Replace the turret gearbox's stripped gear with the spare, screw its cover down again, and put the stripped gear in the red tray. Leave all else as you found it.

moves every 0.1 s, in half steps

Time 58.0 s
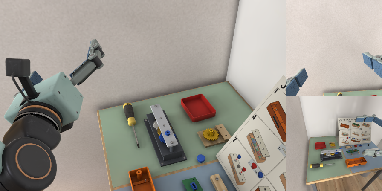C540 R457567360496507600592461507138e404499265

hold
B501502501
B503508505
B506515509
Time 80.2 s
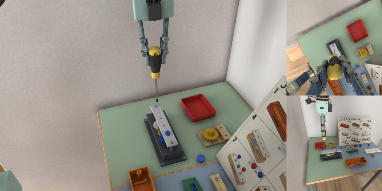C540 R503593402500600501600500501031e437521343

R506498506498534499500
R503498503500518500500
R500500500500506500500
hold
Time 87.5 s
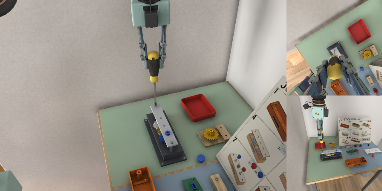C540 R502600407500600500599500490031e438524346

R500516500500514500500
R498514499500458500500
R496512501500412500500
R494512498498392499500
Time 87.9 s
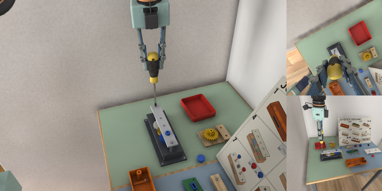C540 R501601407501600500599499514031e438523345

R494512498498390499500
R497512497500390500500
R498510495499386502500
R498510495497388501500
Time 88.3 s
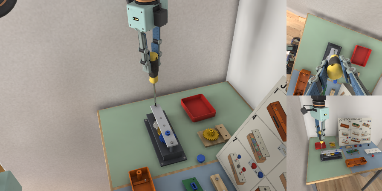C540 R500601406500600501557499582031e441522342

R498510495498390499500
R498510493500390500500
R501510492499388502500
R502510494498386499500
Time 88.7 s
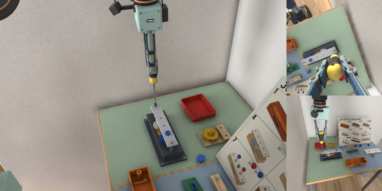C540 R500601405500600501477499597031e443520338

R502510494498390499500
R505510493498390499500
R505510493498388499500
R506510496498388499500
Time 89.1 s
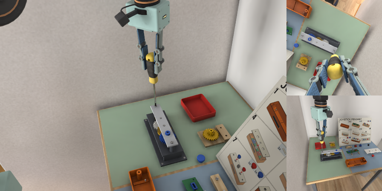C540 R500601404501600501413500549031e446520334

R508510496498388499500
R509510499498388499500
R509510499498390499500
R508510501498386499500
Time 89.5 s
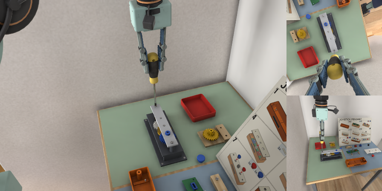C540 R502601404500600500405500469031e451522332

R508510503499386497500
R506508502499388497500
R505508504501388498500
R505508504500390500500
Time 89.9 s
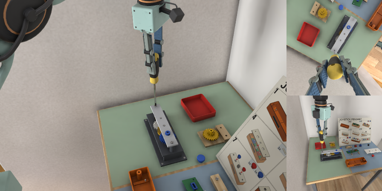C540 R503601404500600500459500409031e455524331

R504508506500396500500
R501508503500434500500
hold
R500508500
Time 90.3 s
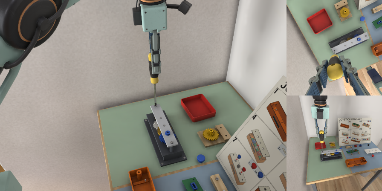C540 R503601405500600500507500400031e458525330

hold
hold
R500500500
R501492498500506500500
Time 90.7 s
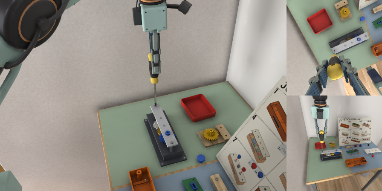C540 R503601405500600500507500400031e458526330

R499490496500544500500
R498492495500586500500
R495498496499606502500
R495500496499608502500
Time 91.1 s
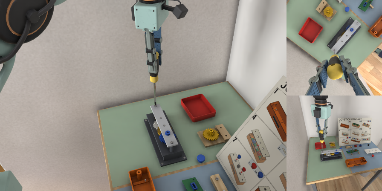C540 R503600404500600500455500411031e455524330

R495500496500608500500
R494500498500608500500
R494498498499610502500
R494500500499610502500
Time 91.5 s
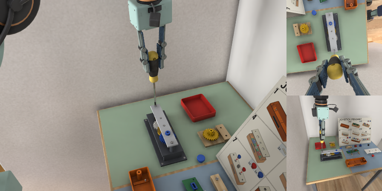C540 R501600404500600500404500473031e450521332

R495500502499610502500
R495500502500610500500
R495498502500610500500
R495498502499608502500
